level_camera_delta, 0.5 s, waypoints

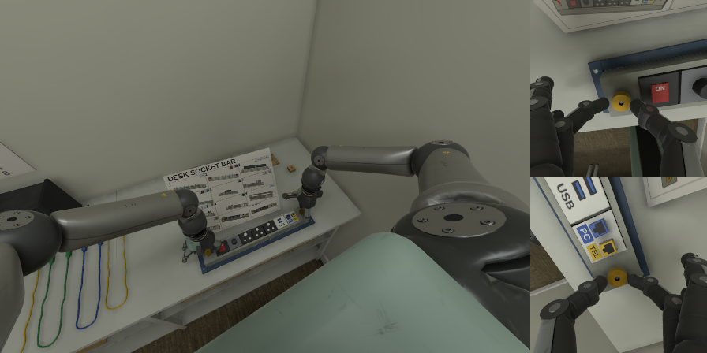R 161 767 455, -1 100 5, -13 -5 99, 24, tips 0 -23 145, 23 80 144, 0 19 146, -23 86 142. L -219 767 278, -4 100 -1, 99 4 16, 25, tips 0 23 145, 23 -82 144, 0 -19 146, -23 -78 145. Base. Head -30 50. Camera 839, 0 77 64, 100 0 0

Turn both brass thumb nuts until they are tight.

R499499499500374500506t500498499i500516490m500504501r500512492 L501500499499367501504t500501500i500485489m500497500r500484490 B500500500
